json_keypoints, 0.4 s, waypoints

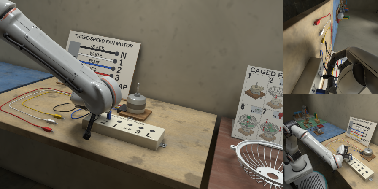R 547 -301 70, 84 -1 -54, 8 99 10, 0, tips 22 53 154, 35 78 156, 9 64 89, -15 62 79, -31 60 72. Base. Camera -211 -757 444, 88 35 -33, 40 -91 13
{"arm": {"points": [445.9, -299.7, 134.2, 546.4, -310.9, 68.9, 548.0, -291.1, 71.0], "thumb": [22.0, 53.4, 153.8], "index": [35.4, 78.0, 155.9], "middle": [9.1, 63.8, 88.8], "ring": [-15.0, 61.7, 79.2], "little": [-31.5, 59.7, 72.1]}, "base": [0.0, 0.0, 0.000]}

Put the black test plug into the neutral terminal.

{"arm": {"points": [445.7, -300.6, 132.4, 546.3, -312.0, 67.2, 547.9, -292.1, 69.3], "thumb": [27.0, 70.5, 144.7], "index": [29.4, 63.0, 146.9], "middle": [9.1, 63.7, 88.8], "ring": [-14.7, 62.2, 78.0], "little": [-30.6, 59.7, 72.4]}, "base": [0.0, -0.1, 0.000]}
